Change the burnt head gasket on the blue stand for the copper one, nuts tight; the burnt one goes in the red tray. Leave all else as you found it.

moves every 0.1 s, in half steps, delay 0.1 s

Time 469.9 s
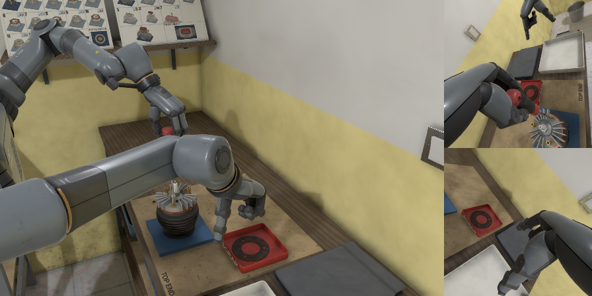C525 R505611402500600500569500573070t517487622i529605624m506543574r487540566e426556320 L461594473500600500415500552025t517474623i526431625m506435624r487459558e368539539

L499500503498602501500
L500500504498610501500
L500500500498616501500t501492498i500505499m500503499
L500498496499616503500t500499500i500501500m500500501
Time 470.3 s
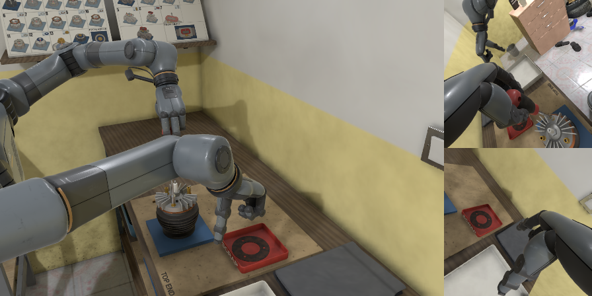C525 R505611403500600500569500573070t517487622i529605624m506543574r487540566e426556320 L461594473501600500476500597025t517474623i526431625m506435624r487458557e380557541

L500498496499590503500t500501500i500499500m500499500
L499500498501544502500t500501500i500498500m500498500
L496500502503486501500t500502500i500498500m500498500e488490507
L496498505503428501500t500502500i500497500m500497500
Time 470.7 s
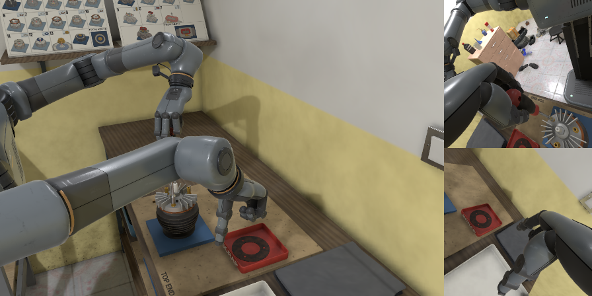C525 R505612402499600500569500573070t517487622i529605624m506543574r487540566e426556320 L462594472500600500526500597029t517477624i526429625m506433624r487458557e394563533

L496498505500396500500t500505500i500495500m500492500r500501504
L498500501500386500500t500504500i500497500m500493500r500501505e413460541
L499500498500388500500r500501505e419438522
L500500496499396498500r500501505e429414499
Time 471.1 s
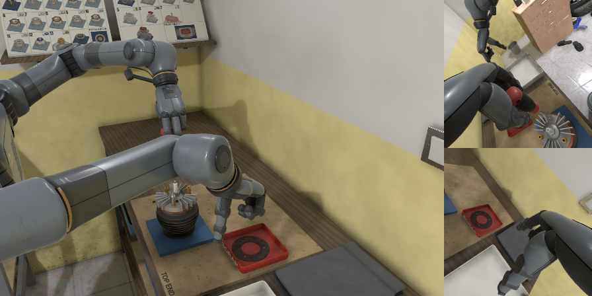C525 R504611403500600500569500573070t517487622i529605624m506543574r487540566e426556320 L461594473499600501453499588039t517481624i526425625m506426624r487459561e380557541

L500500496501404497500r500501504e447416485
L499498498502406499500r500500503
L500498500499406498500r500500502
L501500502499402498500e512462471
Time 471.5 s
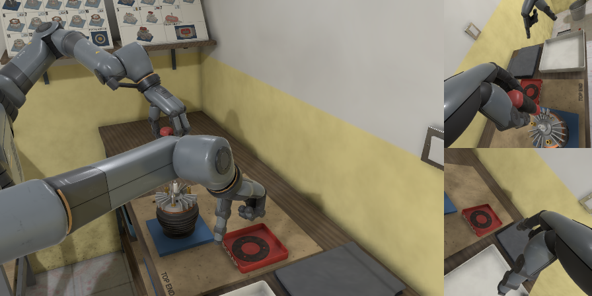C525 R505611402500600500569500573070t517487622i529605624m506543574r487540566e426556320 L461594473499600501406499535040t517481624i526425625m506425624r487460566e369541540

L500500500502392499500
L501500497502386499500
L501500497502384499500e566456427
L502498499503382501500
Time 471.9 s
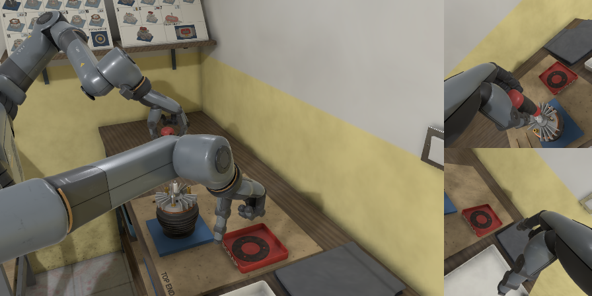C525 R505611402500600500569500573070t517487622i529605624m506543574r487540566e426556320 L461594473500600499410499457040t517481624i526425625m506425624r487460567e375533531

L500498500503384501500
L499500498503384501500t500494500i499507499m500505500e567480408
L499500498503384501500t500489500m500511500e558484404
L499500498503410501500i499506500m500507500
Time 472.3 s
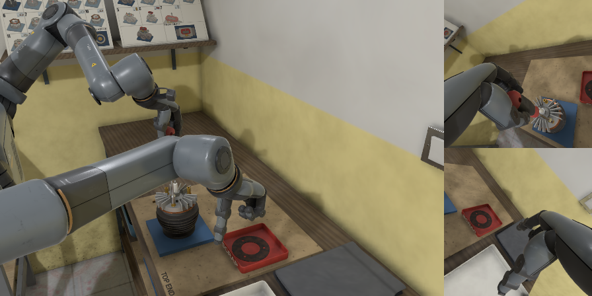C525 R505611402500600500569500573070t517487622i529605624m506543574r487540566e426556320 L461594473500600499475499403034t517479624i526429625m506428625r487460567e389527513

L496500497501458502500t500499500i500499500m500505500e519496463
L498500501501516502500t501497499i500502499m500501499
L497500504498570501500t502491497i500505498m500504498r500500498
L497500504498602501500t502486497i499507499m500505498r500500497
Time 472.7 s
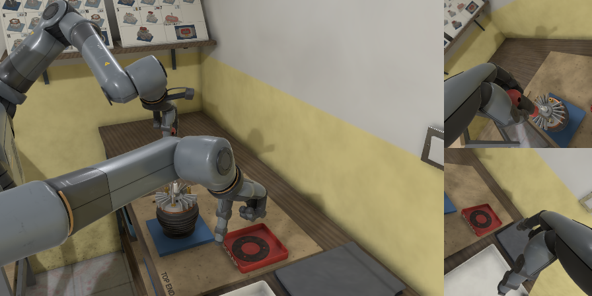C525 R505611402500600500569500573070t517487622i529605624m506543574r487540566e426556320 L462594472500600500490500400027t517475624i526430624m506433625r487460567e394525505

L496500502500614500500t501486497i499507499m500506498r500500497e436508585
L497500499497618499500t501486497i499508499r500500497
L499500498498618501500t500485496i499509498m500508497r500500497e428534590
L500500500498616501500r500500497
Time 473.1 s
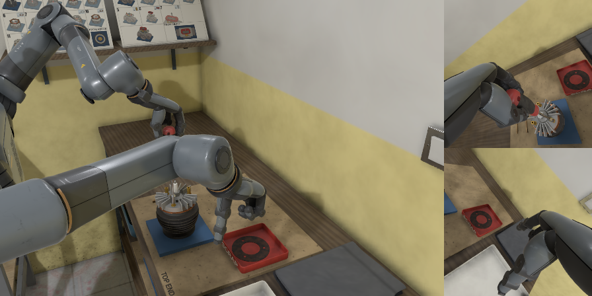C525 R505611402500600500569500573070t517487622i529605624m506543574r487540566e426556320 L461594473499600500419499441025t517474623i526431625m506433624r487460563e382528522

L500500500497614499500r500500497e439542564
L501500502497610499500
L498500501499602498500m500507498r500499497
L500500500497596499500
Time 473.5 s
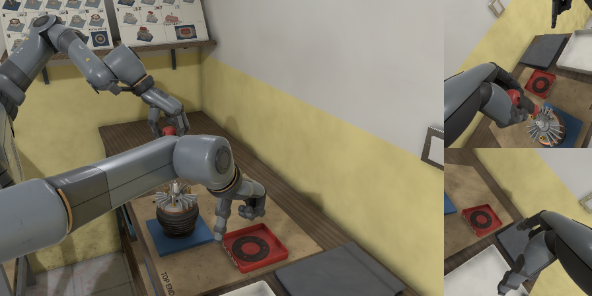C525 R505611403500600500569500573070t517487622i529605624m506543574r487540566e426556320 L461594473499600501402499520025t516474623i526431624m506433624r487460559e369536536

L502500499498596501500e520570530
L502500499498596501500r500499499e546600528
L502500504498602501500
L502500504498610501500
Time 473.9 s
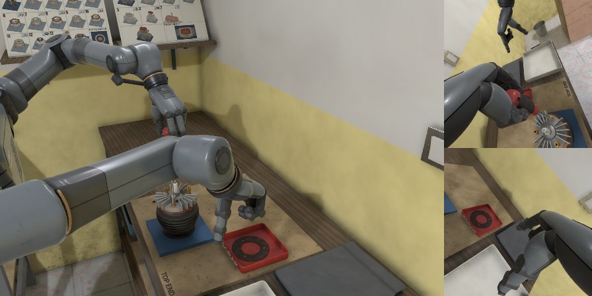C525 R505611402500600500569500573070t517487622i529605624m506543574r487540566e426556320 L461594472500600501439499579025t516474623i526431624m506433624r487458557e373551542

L499500498498616501500
L500500496499618503500
L501500497499592503500
L501500497499546503500
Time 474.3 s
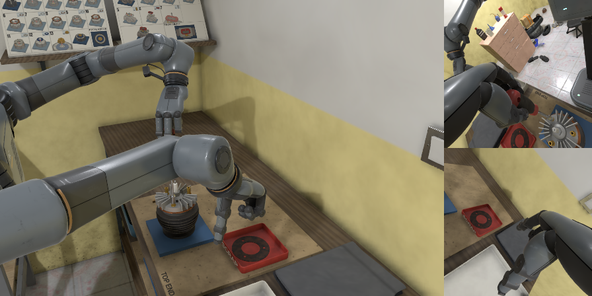C525 R505611402500600500569500573070t517487622i529605624m506543574r487540566e426556320 L461594473500600500517500598025t516474623i526431624m506433624r487458557e390563536

L498500501
hold
hold
hold
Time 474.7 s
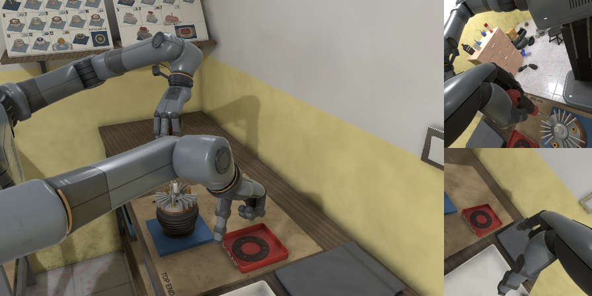C525 R504611402500600500569500573070t517487622i529605624m506543574r487540566e426556320 L461594473499600500528501596025t516474623i526431624m506433624r487458557e395564533

hold
hold
L500500500
hold
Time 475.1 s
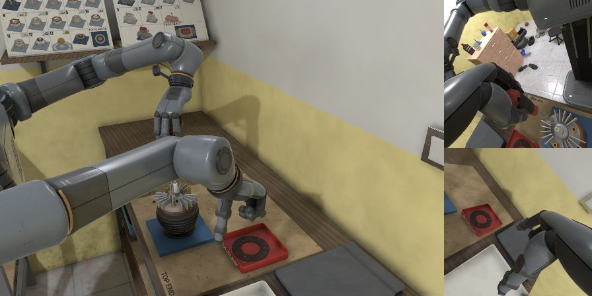C525 R505611402500600500569500573070t517487622i529605624m506543574r487540566e426556320 L461594472499600500528501596025t516474623i526431624m506433624r487458557e395564533

hold
hold
Lt501489497i500506498m500505498r500499500
L500500500502490499500t500496499i500502499m500502499r500499500
L500500500502452499500t500501500i500499500m500499500r500501500e463488529
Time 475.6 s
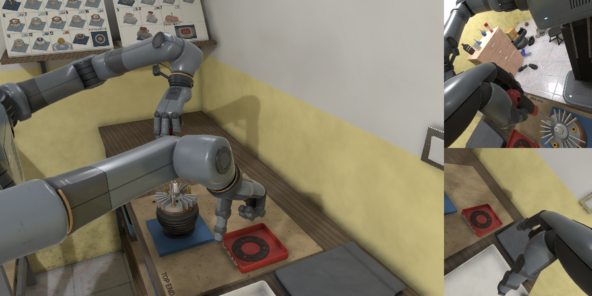C525 R505611402500600500569500573070t517487622i529605624m506543574r487540566e426556320 L461594473499600500528501596025t516474623i526431624m506433624r487458557e395564533

L498500501502414499500t500501500i500498500r500501500
L496500502502394499500t500501500i500498500m500498500e414464547
L496500502499390498500t500502500i500498500m500497500
L500498500499394498500t501506500i501495500m500494500r500500502
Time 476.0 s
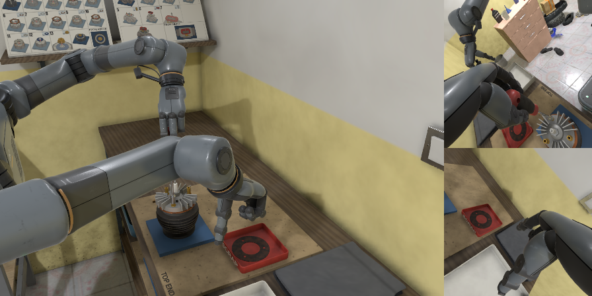C525 R505611402499600500569500573070t517487622i529605624m506543574r487540566e426556320 L461594473499600501475499597029t516476623i526429624m506432624r487458557e383560540

L501498497499400498500i501494500m500494500r500501505
L501498497499402498500i500497500r500501505e462452497
L499500498499402498500t500501500i500500501r500501506
L500500500502400499500r500501505
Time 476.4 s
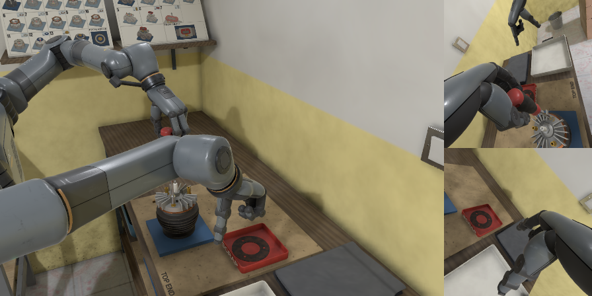C525 R505611402500600500569500573070t517487622i529605624m506543574r487540566e426556320 L461594473499600500415499552040t517481623i526423624m506425624r487459561e371550543

L500500500502394499500i500501500
L502498499502390499500r500500502e548464459
L501498497502388499500
L501498497502388499500e570460431
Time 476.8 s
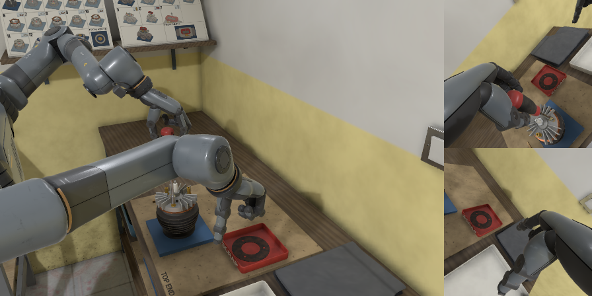C525 R505611403500600500569500573070t517487622i529605624m506543574r487540566e426556320 L461594473499600499403499478040t516482623i526425625m506425624r487460566e377543537

L500498500502388499500
L500500500503388501500t500495500i500505500m500505500e566466415
L499502498504390503500t500489500i499510500m500510500e548444393
L499498498504410503500t501497500i500501500m500501500e525438397
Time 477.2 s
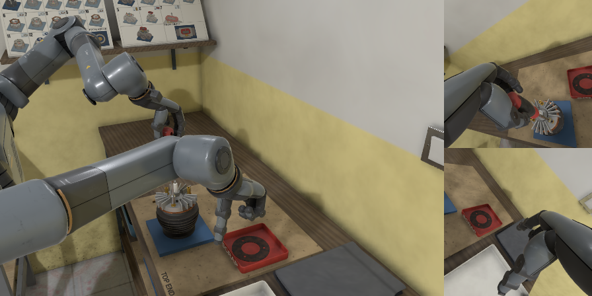C525 R505611402500600500569500573070t517487622i529605624m506543574r487540566e426556320 L461594473501600499451499413038t516481623i526426625m506426624r487460566e391535521

L499494498503454501500t501493498i500503499m500503499r500500499e503458437
L497496499500508500500t502488497i500505498m500504498r500500497
L497500504500562500500t501485496i499508498m500507498e466494538
L497500506498598501500t501487497r500500497
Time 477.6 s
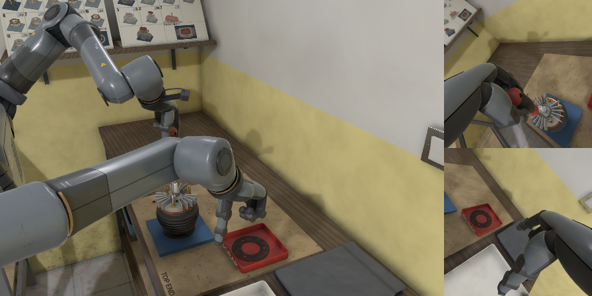C525 R505611402499600500569500573070t517487622i529605624m506543574r487540566e426556320 L462594472500600500484500401027t517474623i526430624m506431624r487460565e393527508

L497500504498610501500i499508499r500500497
L498500501499612498500r500500497
L499500498499612498500t501487497r500500497
L499500498500612500500i499509498m500506498r500500497
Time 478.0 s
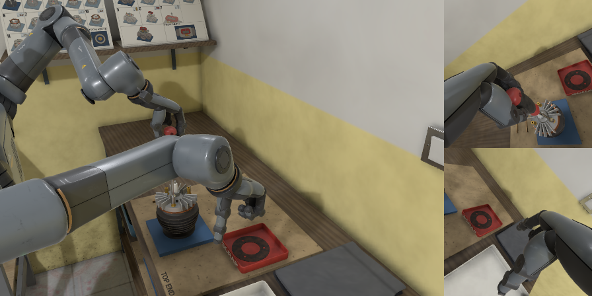C525 R505611403500600500569500573070t517487622i529605624m506543574r487540566e426556320 L461594473500600500420500440026t517473623i526430625m506432624r487460561e381530525

L500500500498614501500e443542559
L501500502498610501500
L501500502497602499500r500499499
L500500500497596499500
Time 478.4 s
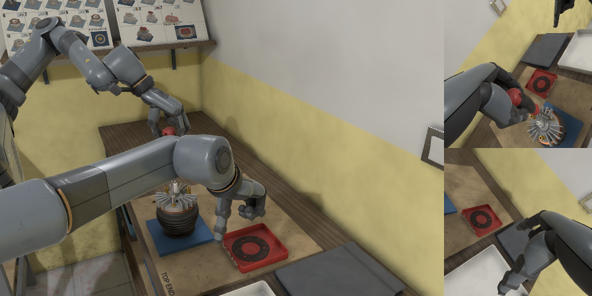C525 R505611402500600500569500573070t517487622i529605624m506543574r487540566e426556320 L461594472499600501402499517025t517473623i526431624m506432624r487460558e370539538

L502500499499596498500e526574524
L502500499500598500500m500505499r500499499e550588517
L502500504498602501500
L501500502498608501500t501487497i499507499m500504499r500499499
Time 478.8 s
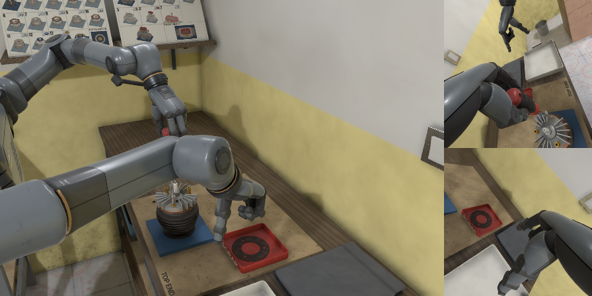C525 R505611402500600500569500573070t517487622i529605624m506543574r487540566e426556320 L461594472500600501437499578025t517473623i526431624m506433624r487459557e374553542

L499500498498612501500t500494499i500503499m500502499
L498500496499612503500t500501500i500499500m500500499r500501501e592532447
L501500497499580503500m500499500r500501501
Lt500501500i500498500m500498500
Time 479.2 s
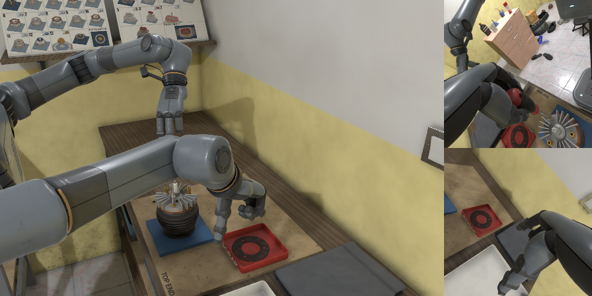C525 R505611402500600500569500573070t517487622i529605624m506543574r487540566e426556320 L461594473501600500513500599027t517474623i526430624m506432624r487458557e391562536

L498500501500474500500t500502500i500498500m500497500
L495500503502424499500t500504500i500496500m500496500e438480542
L496500505502398499500t500505500i500496500m500496500r500501504
L496498502500390500500t500504500i500498500m500497500r500501505e416456538
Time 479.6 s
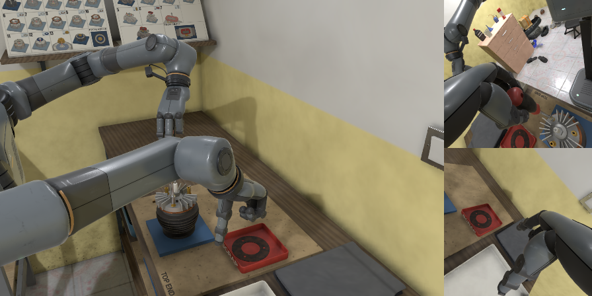C525 R505611402499600500569500573070t517487622i529605624m506543574r487540566e426556320 L462594472500600501501499600032t517477623i526427625m506429624r487459558e389561537

L499498498499392498500t500503500r500501506
L501498497499398498500m500499501r500500505e437442508
L501500497499400498500m500499501r500500504
L499500498499402498500
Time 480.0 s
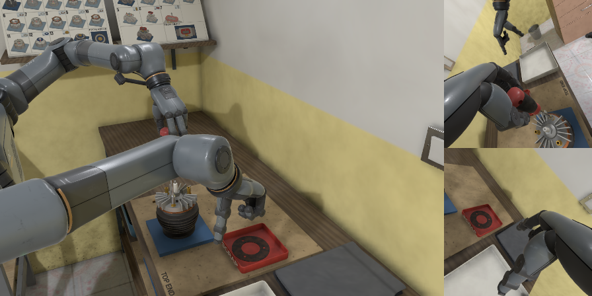C525 R505611402500600500569500573070t517487622i529605624m506543574r487540566e426556320 L461594473499600501430499571039t517481623i526425625m506426624r487460564e373551542

L499500498499402498500
L500498500502396499500e522462473
L502500499502392499500
L501500497502390499500e558458447
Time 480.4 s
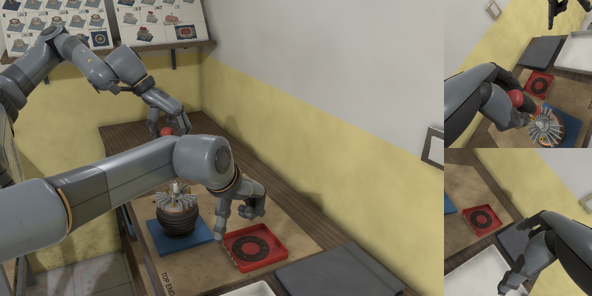C525 R505611403500600500569500573070t517487622i529605624m506543574r487540566e426556320 L461594473499600500400499504040t517481623i526425625m506425625r487460566e372543539

L501500497502388499500
L500498500503388501500e568456419
L500500500503388501500t500497500i500503500m500504500e565460409
L499498498503388501500t500491500i499509500m500509500
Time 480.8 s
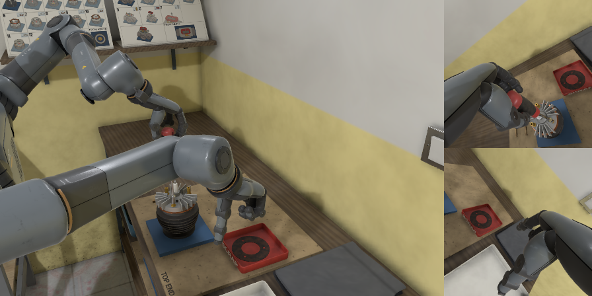C525 R505611402500600500569500573070t517487622i529605624m506543574r487540566e426556320 L461594473500600499429499429040t517481623i526425625m506425625r487460566e385534526

L499498498503398501500t500499500i500501500m500501500e550478415
L499500498503440501500t501494500i500502500m500502499r500500499
L497500499501492502500t501489498i500504499m500505498r500500497
L496500502500548500500t501484496i499508498m500508497
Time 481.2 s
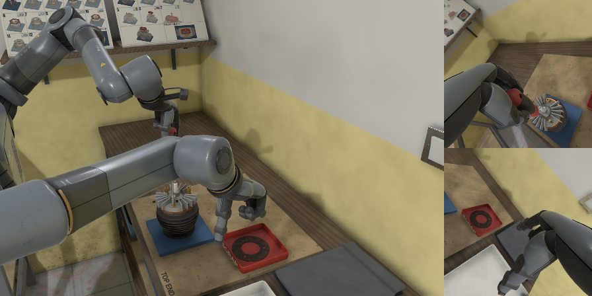C525 R505611402500600500569500573070t517487622i529605624m506543574r487540566e426556320 L462594472501600500489500401031t517477623i526429625m506429625r487460566e395529510

L497500504500590500500r500500497e454504563
L497500504498608501500t501487497i499508498m500507498r500500497
L498498501498612501500r500500497e433524583
L500500500500612500500r500500497
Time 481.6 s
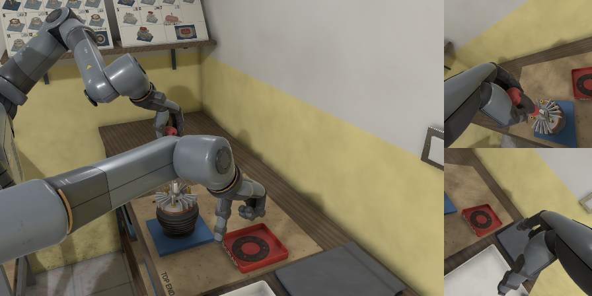C525 R505611402500600500569500573070t517487622i529605624m506543574r487540566e426556320 L461594473500600500439500421026t517473623i526430624m506432624r487460562e387531521

L500500500500612500500r500500497e431538570
L500500500498612501500
L498500501497610499500
L499500503497604499500r500499499e468532533
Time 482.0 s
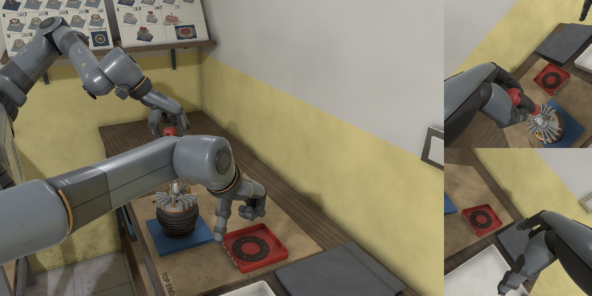C525 R505611402500600500569500573070t517487622i529605624m506543574r487540566e426556320 L461594472499600501400499492026t517473623i526431624m506432624r487460559e373539536

L501500502497596499500
L504500498497596499500e520562521
L504500498498600501500r500499499e546590519
L501500502498604501500
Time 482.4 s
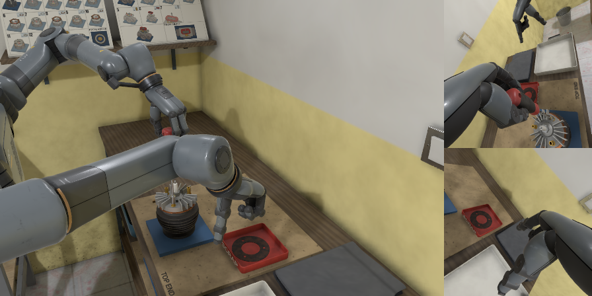C525 R505611402500600500569500573070t517487622i529605624m506543574r487540566e426556320 L461594472500600501421500561026t517474623i526431624m506432624r487459558e371548542

L501500502498608501500
L499500498498612501500
L498500496498614501500
L500498496499588503500e569514450
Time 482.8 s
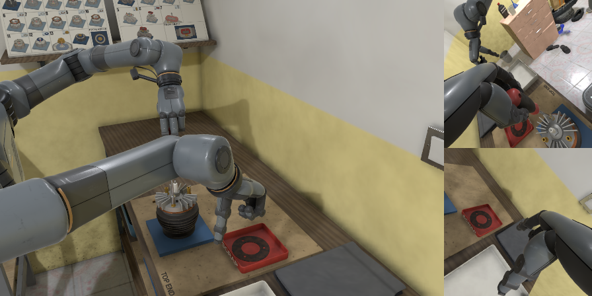C525 R505611403500600500569500573070t517487622i529605624m506543574r487540566e426556320 L461594473501600500488500599026t517474623i526431624m506432624r487458557e386562539

L501498497499544503500
hold
hold
hold
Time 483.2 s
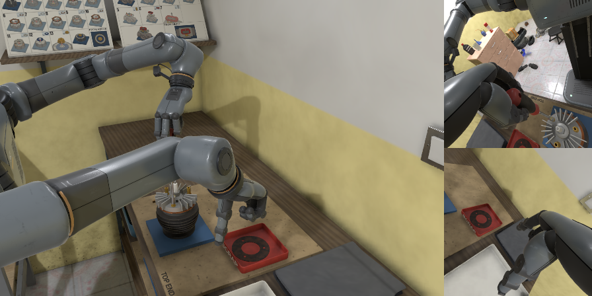C525 R505611402499600500569500573070t517487622i529605624m506543574r487540566e426556320 L462594472500600500528500596026t517474623i526431624m506432624r487458557e395564533

hold
hold
L499500498
hold
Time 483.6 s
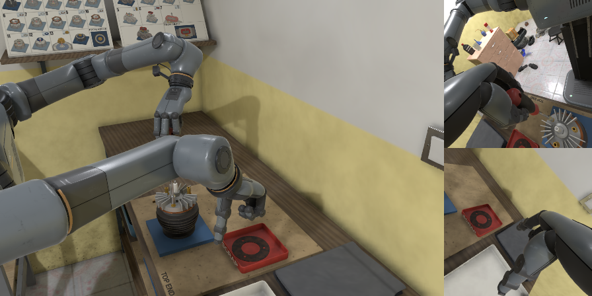C525 R505611402500600500569500573070t517487622i529605624m506543574r487540566e426556320 L461594473500600500528500596026t517474623i526431624m506432624r487458557e395564533

hold
L498498501
hold
Lt500489497i500505499m500505498r500499500
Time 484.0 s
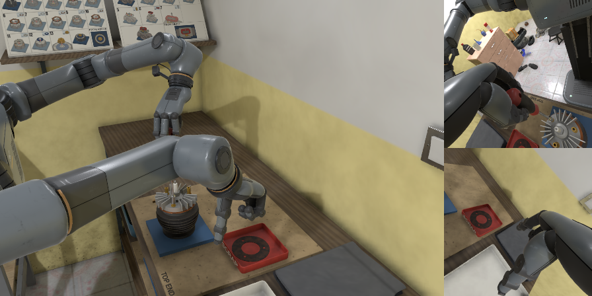C525 R505611402500600500569500573070t517487622i529605624m506543574r487540566e426556320 L461594473500600500528500596026t517474623i526431624m506432624r487458557e395564533

L500498500502498499500t500496500i500502500m500502500r500499500
L500498500502490499500t500501500i500499500m500499500r500501500
L498500501500450500500t500501500i500499500m500499500r500501500
L499500503500406500500t500501500i500498500m500498500
